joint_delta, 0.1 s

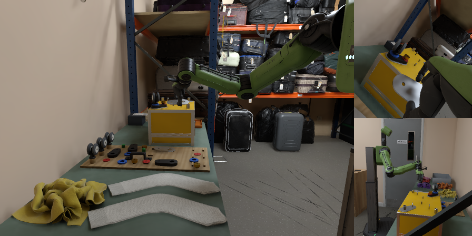R joints 14 56 98 -111 79, 418 -601 248, -6 -29 -95, -7 -95 30, 29, tips 16 18 107, 16 79 108, 6 45 62, -11 43 55. Torso joints 781. Base. Camera 672 399 391, -24 -95 -20, -97 25 0

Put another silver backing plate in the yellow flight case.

R521503466501516485t499504498i500494498m500500500r500500500 B500500500
